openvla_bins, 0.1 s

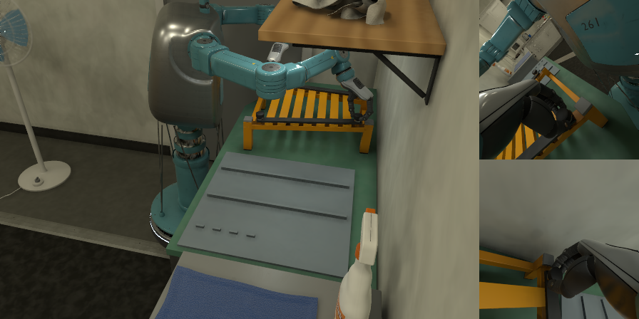R 412 -154 1458, 1 82 57, 77 36 -52, 20, tips 14 30 124, 24 65 125, 5 64 124. L 137 -341 1733, 0 82 57, 36 -53 77, 20, tips 14 -29 124, 24 -64 125, 5 -63 124. Base. Camera 852, -1 -82 -57

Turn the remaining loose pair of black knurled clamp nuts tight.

128 128 128 128 163 151 16 126 118 132 129 134 130 128 133 130 128 128 128 128 162 152 13 126 139 132 128 122 130 128 123 130 128 128 128
